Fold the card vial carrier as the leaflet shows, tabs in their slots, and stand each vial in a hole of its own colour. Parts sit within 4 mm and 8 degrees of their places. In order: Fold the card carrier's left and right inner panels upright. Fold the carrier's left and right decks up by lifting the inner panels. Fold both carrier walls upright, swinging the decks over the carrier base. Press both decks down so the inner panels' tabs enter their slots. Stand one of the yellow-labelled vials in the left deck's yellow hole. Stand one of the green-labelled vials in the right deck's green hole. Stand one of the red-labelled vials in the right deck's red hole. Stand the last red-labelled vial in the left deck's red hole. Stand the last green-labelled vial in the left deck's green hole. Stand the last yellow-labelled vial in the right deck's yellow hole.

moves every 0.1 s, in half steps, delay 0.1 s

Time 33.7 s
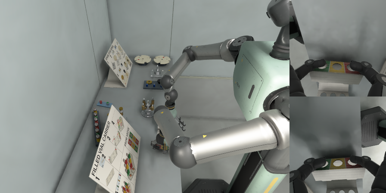C538 R536728468498600491598500478048t500467628i523602630m500532631r477602630e573636535 L524727422501600509401500516048t500534629i523398629m500468630r477398629e532631348

hold
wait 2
R501496487e486496492 L504496507
R499494477e474492485 L507496519
R495494473e472494482 L508496524
R495496473e474496481 L508496524
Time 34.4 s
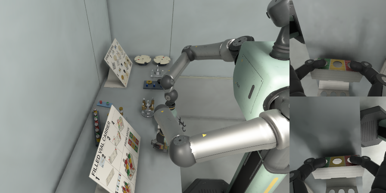C538 R536728466498600492598500478047t500467628i523602630m500532631r477602630e571635534 L525726424501600509401500516048t500534629i523398629m500468630r477398629e532631350

R497500476498500501500 L508498521503500501500
R499502479496500500500 L507502515504500500500
R500506486 L505508511
R500510488498500501500 L503510508503500501500
R501512490497500502500 L503512505504500500500
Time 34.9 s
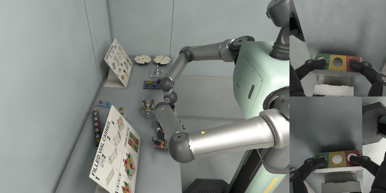C538 R535728460498599489598500478047t500467628i523602630m500532630r477602630e567636530 L526727430502599510401500516048t500534629i523398629m500468630r477398629e532632354

R501510490496500500500 L503510505504500500500
R500504488494498502500 L505504508506500498500
R500500486492496503500t500500501 L505498511509502499500t500499500
R499496484492496503500 L505496511509504499500
R501494483494498502500 L506494513508504497500
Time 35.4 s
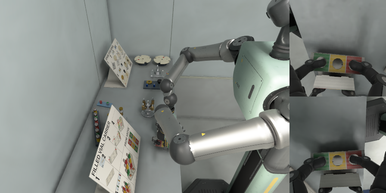C538 R534730458496599485598500480047t500466628i523602630m500532630r477602630e569637531 L526729432502599515401500517048t500534628i523398629m500468630r477398629e533634353

R500496488496498500500
hold
R502498499
hold
hold
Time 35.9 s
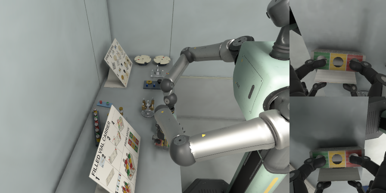C538 R534729456496598481598500481047t500467629i523602630m500532630r477602630e569637532 L527728434504598519402500518047t500533629i523398629m500468630r477398629e533634352

R500498493500502500500 L505498504500502500500t500501501
R500500488 L505500508
R500500486 L505500511
R500500486 L504500510
R500500488 L504500507
